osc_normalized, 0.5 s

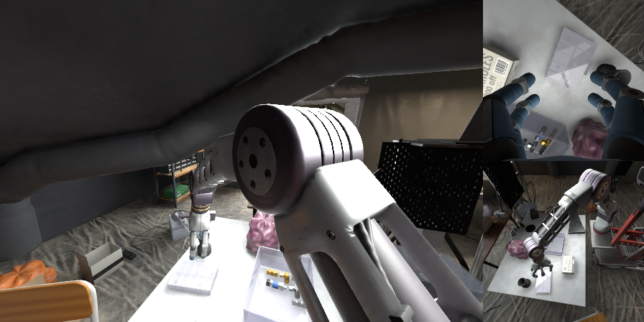R 787 489 920, 6 17 -98, 85 50 14, 78, tips 18 -48 146, 18 46 147, -18 46 147, -18 -46 147. Base. Camera 332 212 1336, 95 23 -21, 24 -97 0

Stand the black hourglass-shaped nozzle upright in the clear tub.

[0.425, 0.064, -0.124, 0.138, 0.087, -0.554, -0.23, 0.000, 0.000, 0.000, 0.000, 0.000, 0.000, 0.000, 0.000, 0.000, 0.000, 0.000, 0.000, 0.000, 0.000, 0.000]
